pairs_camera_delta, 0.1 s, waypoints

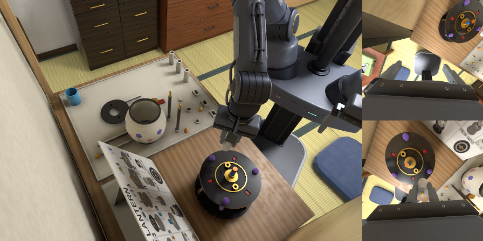R 136 58 745, -7 57 82, -95 -28 12, 25. L 409 48 642, -7 58 81, -83 -48 28, 110. Base. Camera 861, 7 -58 -81

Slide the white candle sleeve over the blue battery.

R: position x=+17 y=+26 z=-38 rotation rx=-0.5 ry=+0.4 rz=+0.8 grip=-25 | L: position x=+0 y=+0 z=+0 | base forward=+0 left=+0 turn_left=+0.0
